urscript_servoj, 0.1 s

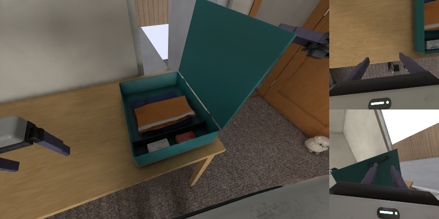R joints 99 76 -119 45 24 85 105, 541 -523 1169, 65 75 12, 71 -53 -47, 49. L joints 107 70 -99 134 89 -87 70, 364 269 978, 17 2 -99, 10 -99 0, 112. Torso joints 369. Base. Head -14 49. Camera 146 -19 1335, 64 -16 -75, -25 -97 0
servoj([1.7268, 1.3333, -2.0700, 0.7843, 0.4202, 1.4811, 1.8344]) # right
rq_move(157) # right
servoj([1.8682, 1.2209, -1.7346, 2.3450, 1.5614, -1.5245, 1.2246]) # left
rq_move(31) # left
set_torso([0.369])
set_base([0.000, 0.000, 0.0000])
set_head([-0.2502, 0.8487])

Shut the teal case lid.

servoj([1.7178, 1.3366, -2.0436, 0.8072, 0.4040, 1.4589, 1.6782]) # right
set_head([-0.2488, 0.8486])
